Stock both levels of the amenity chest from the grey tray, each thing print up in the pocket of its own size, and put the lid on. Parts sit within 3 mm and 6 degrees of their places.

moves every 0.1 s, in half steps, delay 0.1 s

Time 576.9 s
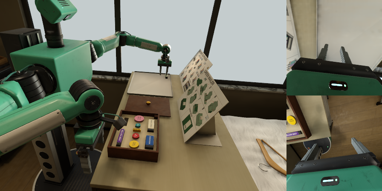C530 R468612346500600500491500400110e392576296 L551643600500600499400500508040e459574609

L538504603e541496477
L534508591e547496473
L530510575
L521514552
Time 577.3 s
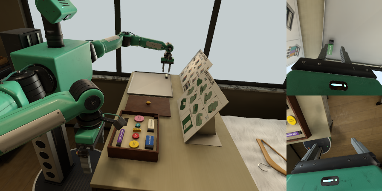C530 R468612346500600500491500400110e392576296 L559646620500600499400500508040e468574604

L513514530
L504508514
hold
hold
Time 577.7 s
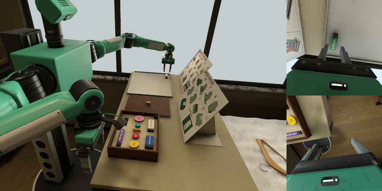C530 R468612346500600500491500400110e392576296 L561648625500600500400500508040e472575602

hold
hold
L498498498
L498498496
L498498494
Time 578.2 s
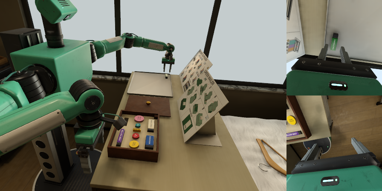C530 R468612346500600500491500400110e392576296 L561648624500600500400500508040e472575602

hold
hold
hold
L498510496
L498524494
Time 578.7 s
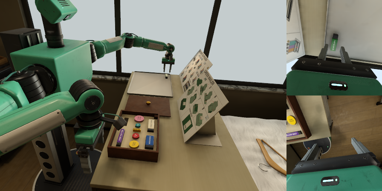C530 R468612346500600500491500400110e392576296 L561648624500600500400500508040e472576602

L500530496
L500528498498498500500
L498528498
L496526500
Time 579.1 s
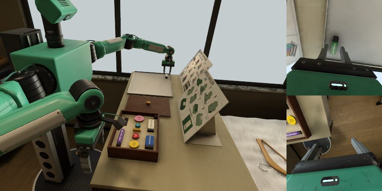C530 R468612346500600500491500400110e392576296 L561654623500600499400500508040e473577601

L496514500
L498504500
hold
L498498498500500500476
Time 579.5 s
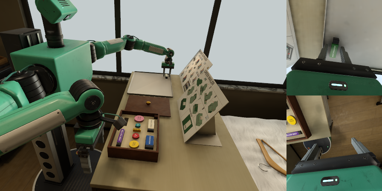C530 R468612346500600500491500400110e392576296 L561658623500600499400500507040e473579601

hold
hold
hold
hold
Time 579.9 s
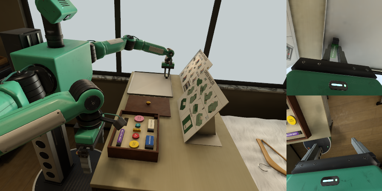C530 R468612346500600500491500400110e392576296 L561658623500600499400500507021e474579600

L498496500502500500494
hold
hold
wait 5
L496472500
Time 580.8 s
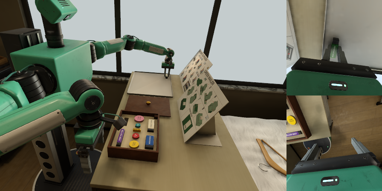C530 R468612346500600500491500400110e392576296 L561658623500600500400500507021e474579600

L494448494
L481438464
L466444431
L458458409
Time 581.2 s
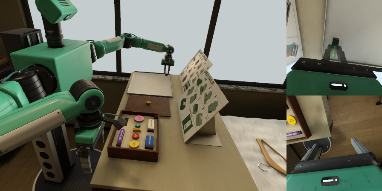C530 R468612346499600500491500400110e392576296 L558647616500600500400500507021e466575605

L456474399e457490523
L456488397498502500500e466492517
L453492395
L453494395
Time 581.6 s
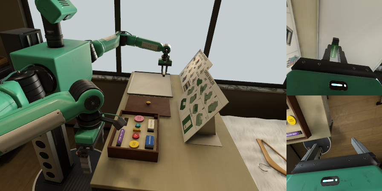C530 R468612346499600500491500400110e392576296 L550644597500600500400500508021e459574609

L453492395
L454494397
L453494395
L454494395
